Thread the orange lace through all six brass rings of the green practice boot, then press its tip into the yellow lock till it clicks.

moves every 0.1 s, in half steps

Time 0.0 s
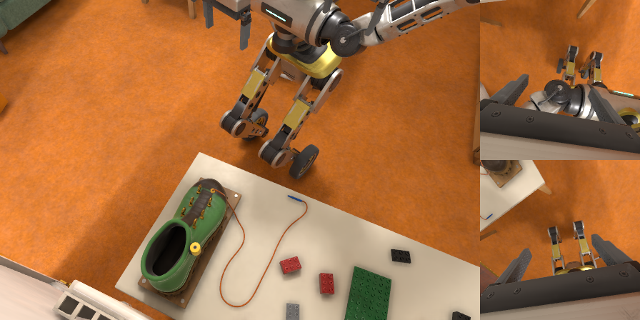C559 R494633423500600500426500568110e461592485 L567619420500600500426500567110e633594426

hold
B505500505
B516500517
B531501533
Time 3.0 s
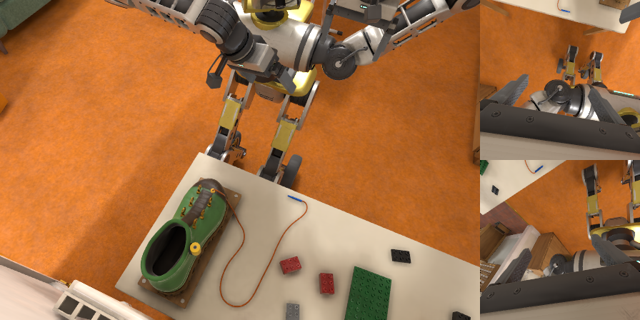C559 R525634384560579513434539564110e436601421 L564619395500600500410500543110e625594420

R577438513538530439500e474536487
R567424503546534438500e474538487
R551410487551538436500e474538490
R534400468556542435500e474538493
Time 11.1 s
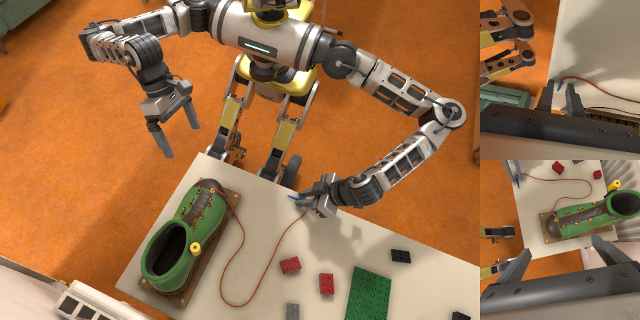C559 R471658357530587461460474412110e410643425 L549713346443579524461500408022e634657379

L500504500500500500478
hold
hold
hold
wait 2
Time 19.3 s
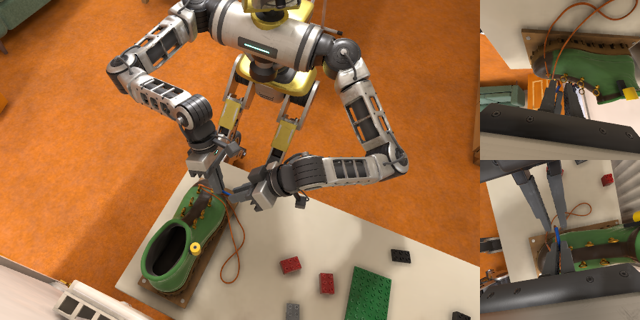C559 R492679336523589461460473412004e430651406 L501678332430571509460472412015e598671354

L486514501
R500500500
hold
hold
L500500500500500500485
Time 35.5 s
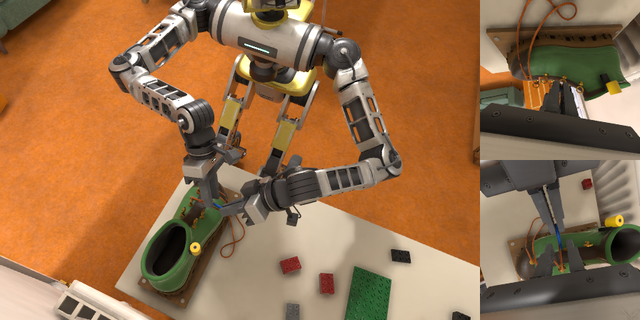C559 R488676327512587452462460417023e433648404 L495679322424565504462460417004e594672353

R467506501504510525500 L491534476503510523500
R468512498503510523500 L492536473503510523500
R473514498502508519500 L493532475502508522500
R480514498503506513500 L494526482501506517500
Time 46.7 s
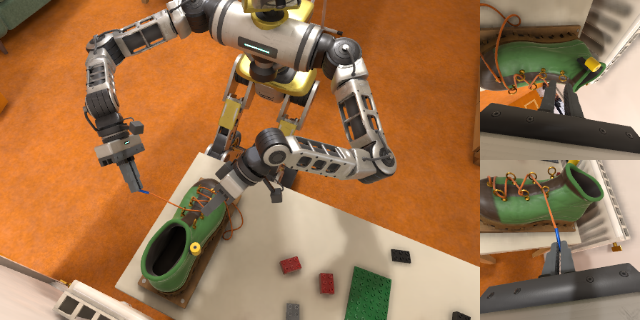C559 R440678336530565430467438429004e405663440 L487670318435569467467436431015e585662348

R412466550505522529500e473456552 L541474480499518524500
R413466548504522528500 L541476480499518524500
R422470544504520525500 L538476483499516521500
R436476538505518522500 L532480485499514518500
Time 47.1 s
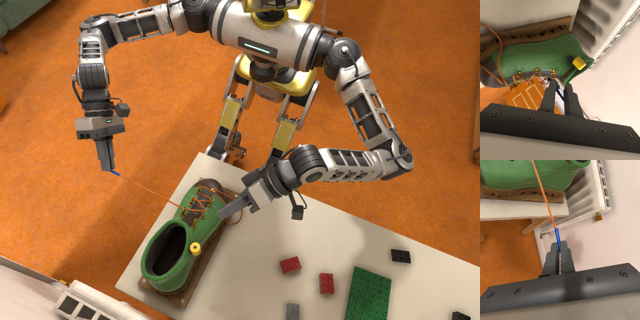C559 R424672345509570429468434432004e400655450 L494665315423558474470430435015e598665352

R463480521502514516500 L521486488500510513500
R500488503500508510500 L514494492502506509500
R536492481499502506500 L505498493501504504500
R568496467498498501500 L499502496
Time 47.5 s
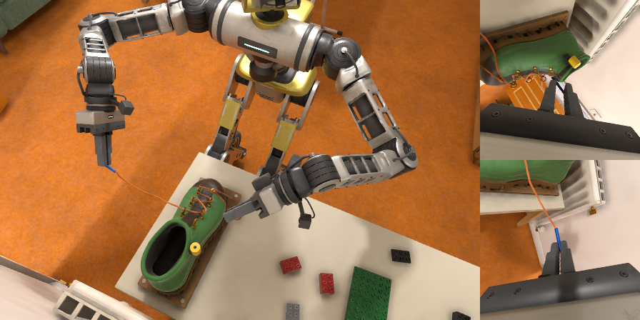C559 R425668345498571429470432433004e400653449 L498663313417552479471428437015e601666354

R586500457497498500500 L493504498
R589500455496498498500 L492504499
R589498455496496498500 L493504498
R589498455496496498500 L493504498
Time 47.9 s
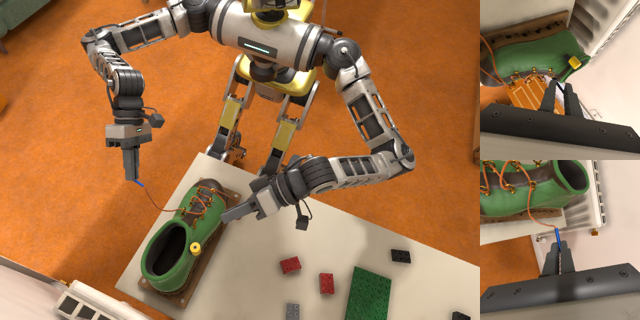C559 R443668335500569427471431434004e405654434 L496664312417552479471428437015e600667353

R589498455496496498500e537494435 L493506498
R589498455498496497500 L493506498
R589498455498496497500 L494504499
R589500455496496498500 L494504499
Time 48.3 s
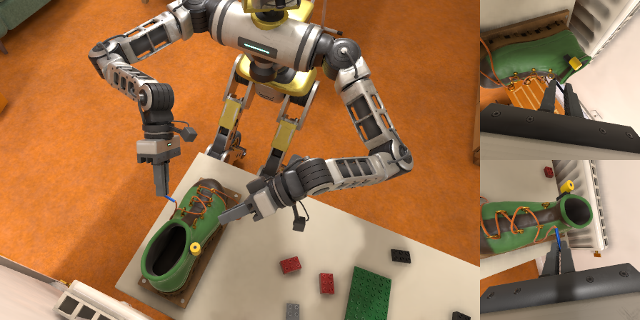C559 R463668325504567426471430435004e415653420 L495665312417552479471428437015e599667353

R588498456495498497500 L493504498
R586498454495498497500 L492504499
R580498459496496498500 L492504499
R566498468 L492506499
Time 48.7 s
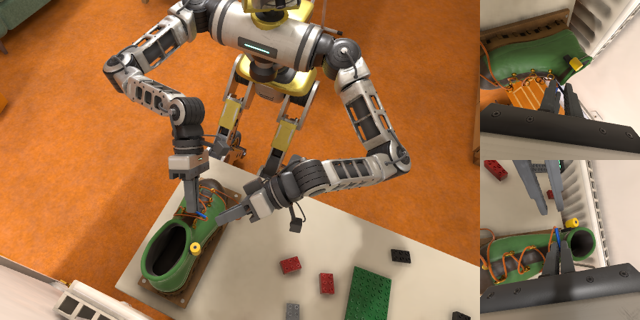C559 R478668317506565424471429436004e427653408 L493666312417552479471428436015e597668352

R544498478 L488508497
R521500488499500498500 L482512494
L483510495
R500500500
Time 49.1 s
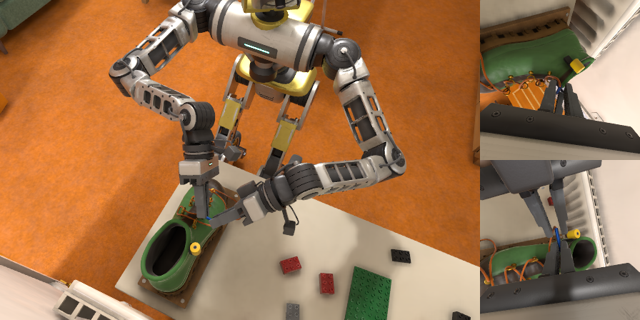C559 R484667314507565424471428437004e432653405 L490668311417552479471428437015e595669352

hold
L500500500
hold
L500500500500500500484
L500500500
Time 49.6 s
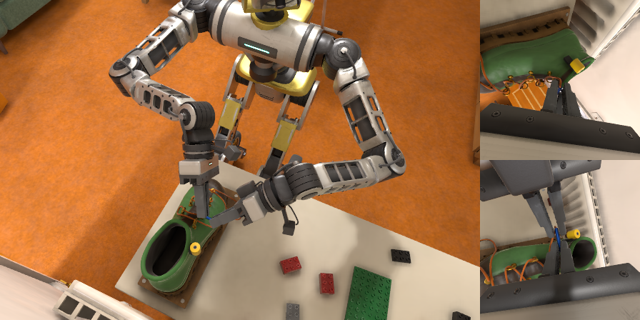C559 R484667314507565424471428437004e432653405 L490668311417552479471428437005e594669352

hold
hold
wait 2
R500500500500500500519
hold
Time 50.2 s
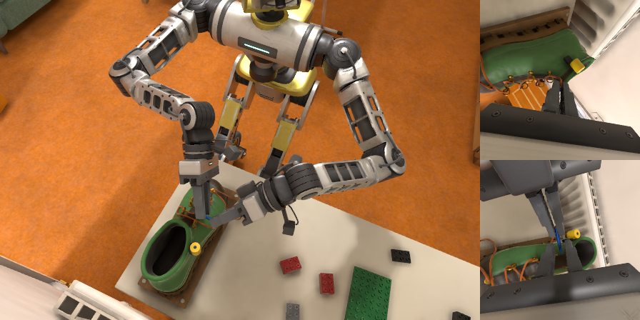C559 R484667314507565424471428437019e432653405 L490668311417552479471428437004e594669352

hold
hold
R497502502500502503500 L499504498500502503500
R494506505501506507500 L498510494499506506500
R487512510503514513500 L497520490500512510500
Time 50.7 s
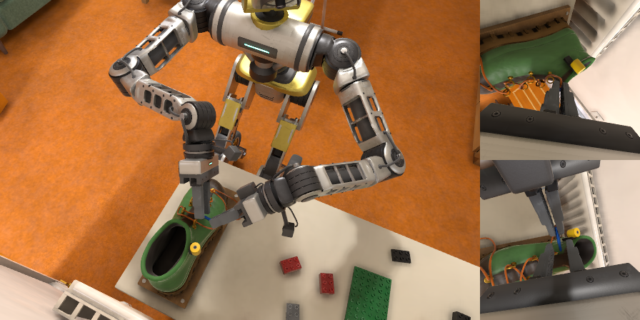C559 R484668315504565424471428437023e432652405 L490669310416550481471428437004e595670352

R482516516503522520500 L494530487502516516500
R478520520503524523500 L495538484503520520500
R475522517503524523500 L495542481502522522500
R479520512502520519500 L496538482501520520500
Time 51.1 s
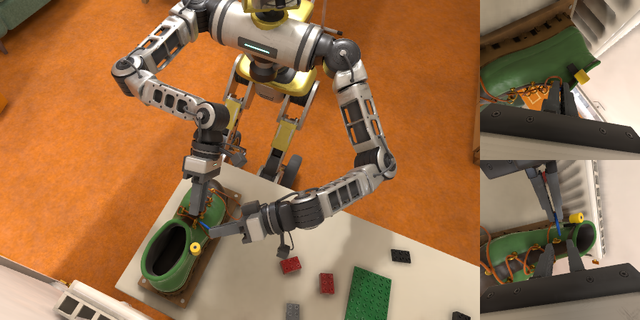C559 R479672318481565427473425440023e434651403 L489676307408539494472425440004e592677354

R485512507501514514500 L496528488501516514500
R491506505501508507500 L498516494500510510500
hold
R500502500
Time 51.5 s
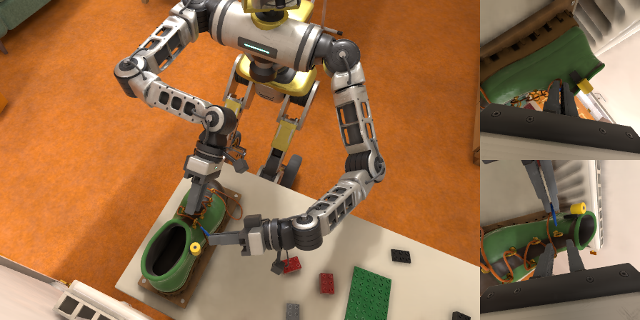C559 R477673319472564428474423442023e436650402 L488680305405531502474423441004e588681355

L500500500
hold
hold
R499502498500500500492 L494498505
R499504496 L487496510500502500500
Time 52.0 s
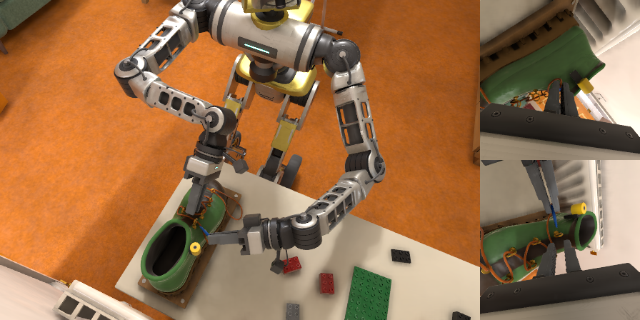C559 R477674319472564429474423441015e436650402 L487680306405531502474423442004e588681355

R499506496 L484496512
R501504494e502494499 L484496512501502502500
R499506493 L481494515
R498506491 L478492517
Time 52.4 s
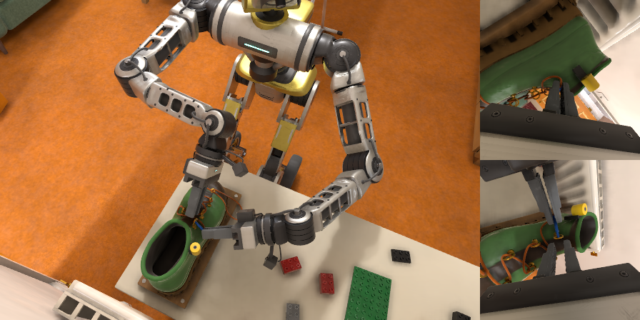C559 R477675318472564429474423442015e436650402 L484679309405531503473423442004e587681355

R497508492 L479492519
R498506494 L482494516
R499504496501502502500 L490496510
hold
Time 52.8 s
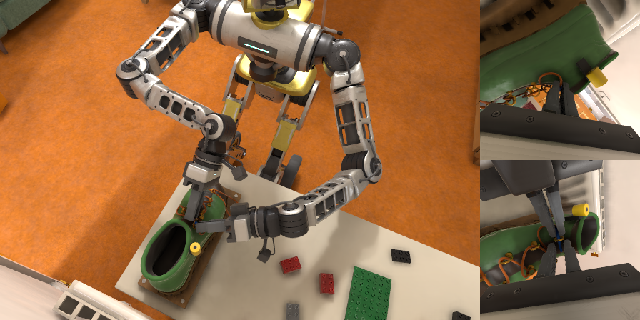C559 R476676316471564429474423441015e437650401 L481678312405531503473423442004e586681355

R500500500500500500500
hold
R500500500500500500484
hold
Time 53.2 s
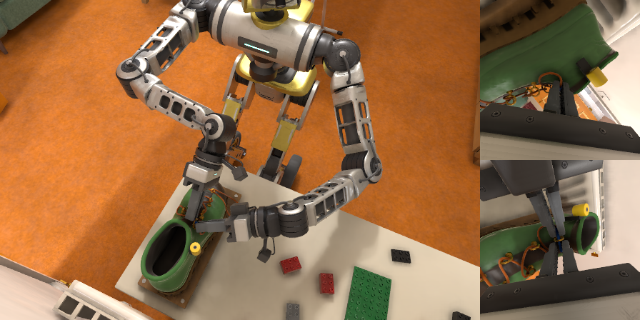C559 R476676316471564429474423441010e437650401 L481678312405531503473423442004e586681355

hold
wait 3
L499500498500500500511
hold
L500500500
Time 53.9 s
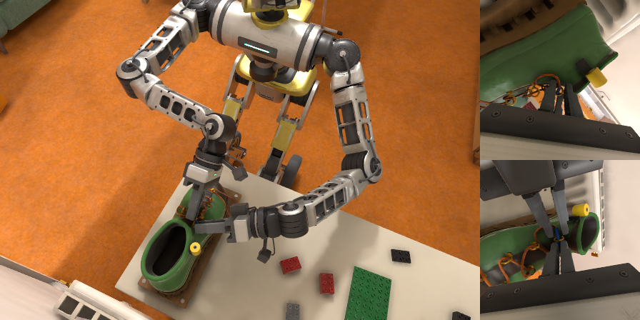C559 R476676316471564429474423441004e437650401 L480678312405531503473423442015e586681355

hold
R494498505 L503498500
R484494512 L510498500
R479492519500502500500 L514496499
R476490521 L516496500
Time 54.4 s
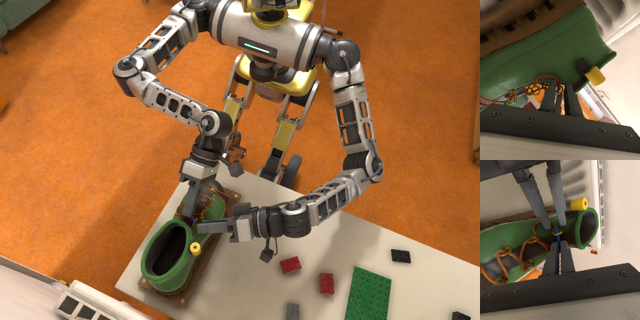C559 R474675319471564429473423441004e435650403 L482678312405531503473423442015e587681355

R475490523 L514494502
R476488521 L514492504500498497500
R487486516499494496500 L507486509499492493500
R497482510498486488500 L497476515497486487500
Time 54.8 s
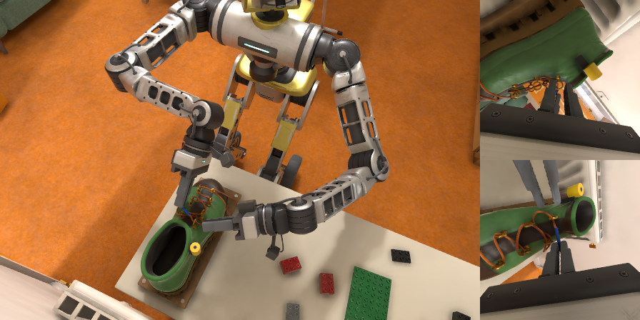C559 R470673323473564429473424441004e429650407 L485676313406533500473424441015e591679355

R504480505498480481500 L487468523497480480500
R505474503496476475500 L487462528497476477500
R507472505494472474500 L488460530496474475500
R508470507496472475500 L486458531496474475500
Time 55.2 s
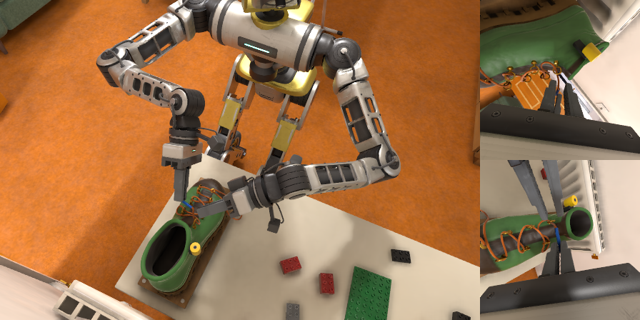C559 R471668324496565424471426439004e422652413 L482668318413547484471426439015e592670351

R508472507497474477500 L487460528497474477500
R507474505495478478500 L489466524498478481500
R504482505498484484500 L488480514499484486500
R502492503498492491500 L485498504499490493500
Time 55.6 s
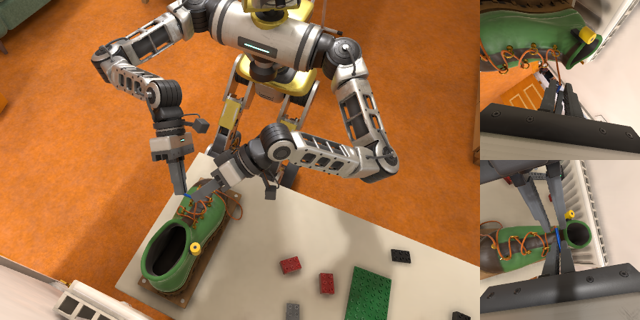C559 R472662326518562424471429436004e417654418 L480661323425558470470429436015e585661348

R502498499 L486508498
R502500499500498500500
R500498500
R498498501500500500500 L500500500499500498500
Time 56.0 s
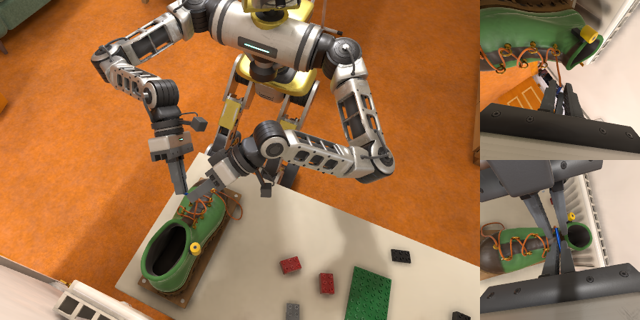C559 R472662325520562424471429435004e417654418 L478662323426559469471429435015e583661347

hold
hold
L500500500500500500484
hold
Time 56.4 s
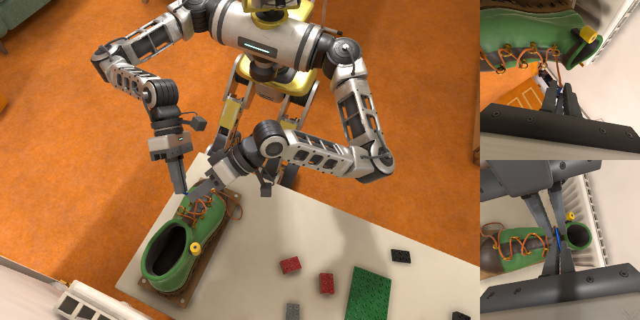C559 R472662326520562424471429435004e417654418 L478662323426559468471429436005e583661347

hold
hold
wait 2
R500500500500500500540
R502500499500500500540
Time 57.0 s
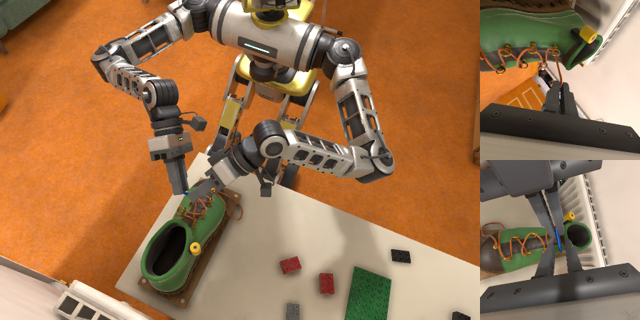C559 R472662326520562424471429435034e416654418 L478662323426559468471429436004e583661347

R502500499500500500531
R500500500
hold
hold
R492498499502504499500 L502500499499502498500
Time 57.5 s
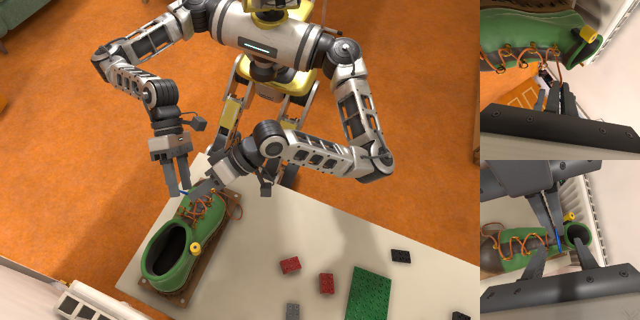C559 R472662326520562424471429435050e417654418 L478662323426559468471429436004e583661347

R479494499503508498500 L505500496495506497500
R463488499506514495500 L509500495488510492500
R449486497511518494500 L513500494482512487500
R449486497511518494500 L517498492478516482500
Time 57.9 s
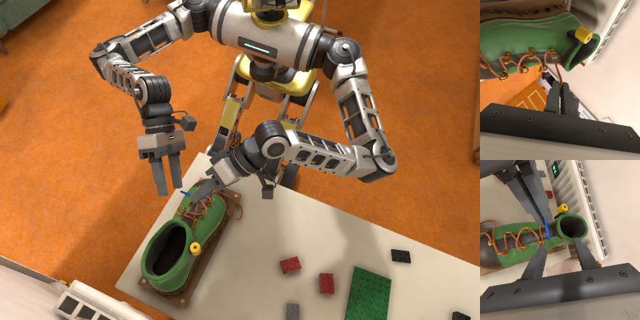C559 R465660325515565425463433435050e416652419 L480662322428561468463426444004e584660347

R460488498509514495500 L518498491475518481500
R476490499505510496500 L518498491475518481500
R489496499 L518500494475518481500
L518498491474518480500
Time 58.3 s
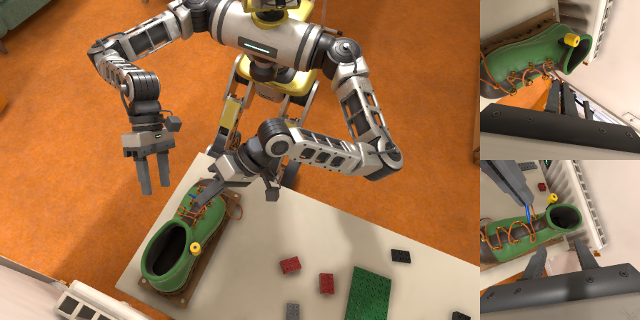C559 R459658325511567427456437436050e415650419 L483662320432565466446424464004e586656347

L518498491474518480500
L518498491475518481500
L518500494475518481500
L518498491475518481500
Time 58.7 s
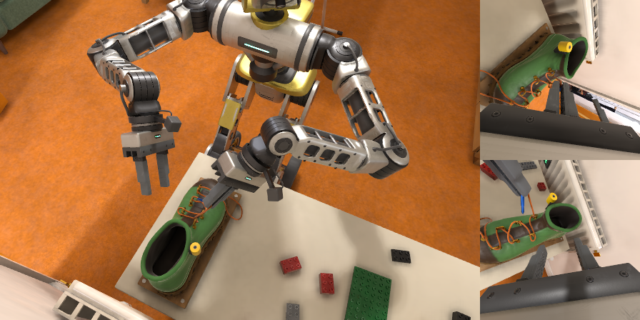C559 R459658325511567427456437436050e415650419 L487661318436567462432428487004e588654347

L518498491474518480500
L517498489474518480500
L513496487475518481500
L509494483475518481500
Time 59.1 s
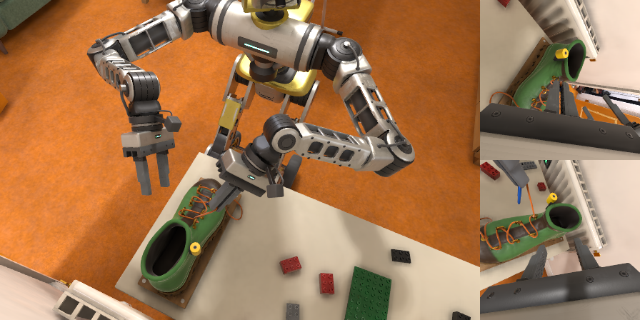C559 R459658325511567427456437436050e415650419 L491661316440568457422438510004e590651347

L503492478475518481500
L496488472475518481500
L489488470474518480500
L487486467474518480500
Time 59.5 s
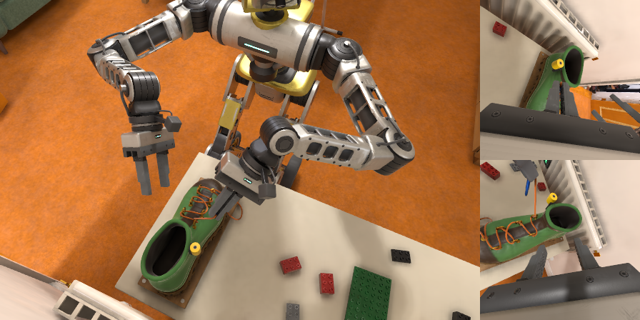C559 R459658325511567427456437436050e415650419 L490659311444568452417453531004e587648347

L487486467475518481500
L487486467475518481500
L488484469474518483500
L488486469474518483500
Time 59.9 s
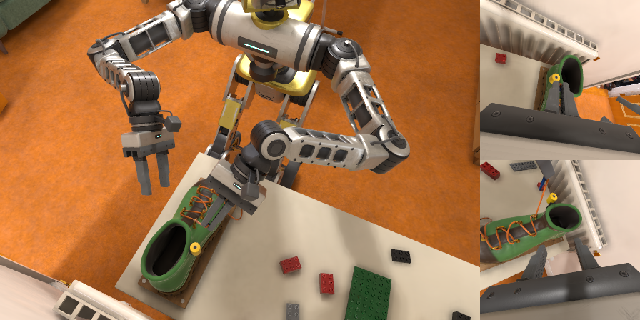C559 R459658325511567427456437436050e415650419 L488656304446566448417470547004e583645346

L487488467475516481500
L483498472476516483500
L477508480479514486500
L477516487483512488500
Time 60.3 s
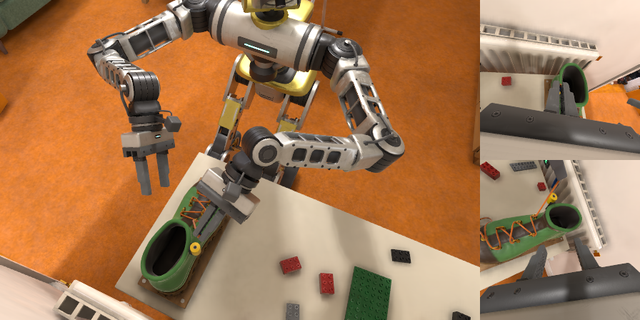C559 R459658325511567427456437436050e415650419 L484655298448563442422492562004e579643345

L479518493488508492500
L486514496492504493500
hold
L498500501500502500500
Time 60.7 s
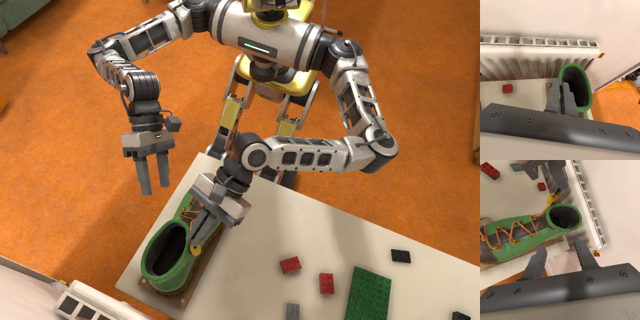C559 R459658325511567427456437436050e415650419 L480658297449562440424501566004e576644345

hold
L500500500
hold
L499502498498500501500
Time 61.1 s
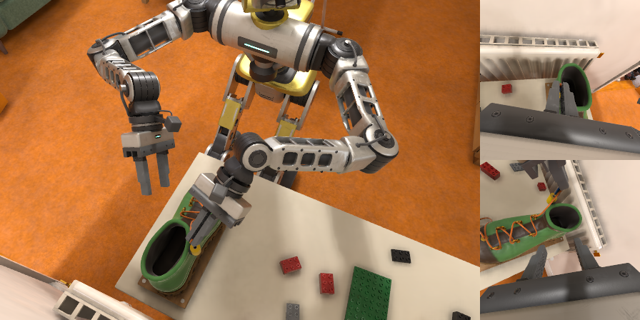C559 R459658325511567427456437436050e415650419 L480658297448562441425500566004e577644345

L499506498497500502500
L499512498
L499514498
L500514500
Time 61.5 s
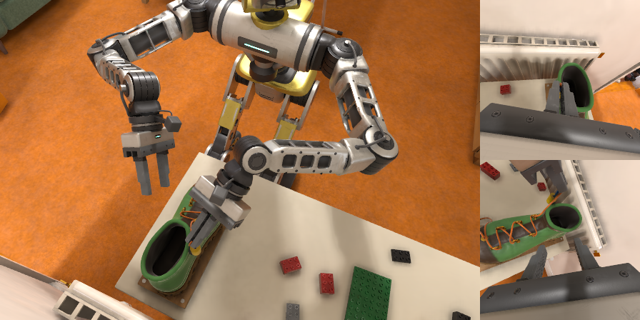C559 R459658325511567427456437436050e415650419 L480660296447560440425500566004e577645345

L500512500
L498510501
hold
L500508500
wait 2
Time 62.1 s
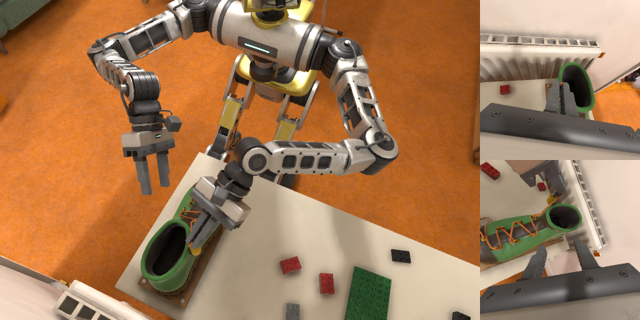C559 R459658325511567427456437436050e415650419 L480661296447559440425500566005e577646345

L500512500
L500522500
L500528500
R500502500 L500528500
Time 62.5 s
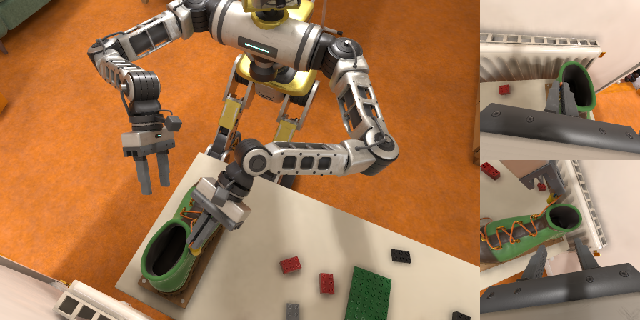C559 R459658325511567427456437436050e415650419 L480662297447559439425500566005e578647345

L500532500
R499502498 L500534500
L500536500
L499538498
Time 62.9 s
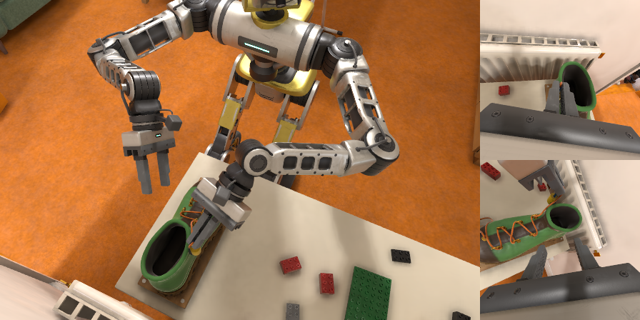C559 R459658325511567427456437436050e415650419 L480662297446557438425500566005e579648345

L499538498
hold
hold
L499502498505500496500
L498502501
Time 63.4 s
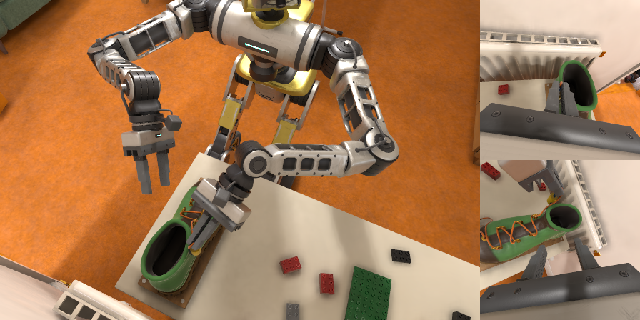C559 R459658325511567427456437436050e415650419 L480664297446558439425500566005e578648345

L498502501502500496500
hold
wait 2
L498498501
L498496501
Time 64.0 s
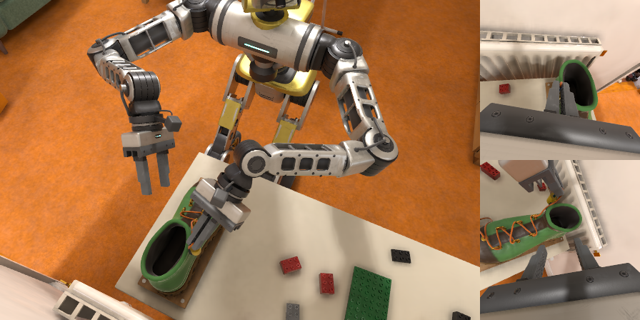C559 R459658325511567427456437436050e415650419 L480664297447559439425501566005e578647345

L498494501
hold
hold
L500500500
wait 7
L500500500500500500525
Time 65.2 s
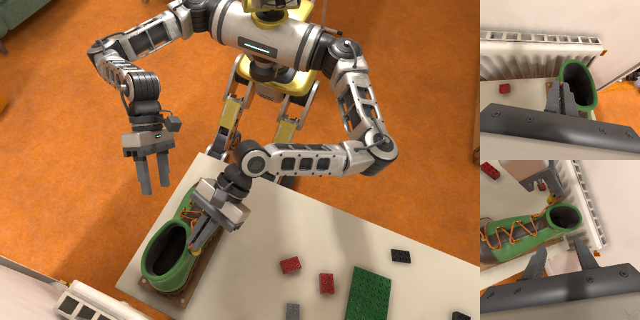C559 R459658325511567427456437436050e415650419 L480664296448560440425501566005e578647345

hold
hold
hold
R500498500 L502498503
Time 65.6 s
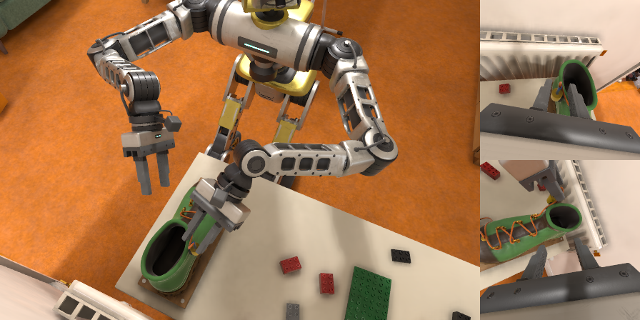C559 R459658325511567427456437436050e415650419 L480663297447560440425501566030e578647345

R500492503 L510488513
R499484508 L519474521
R499478511 L523464525
R497474512 L524458530
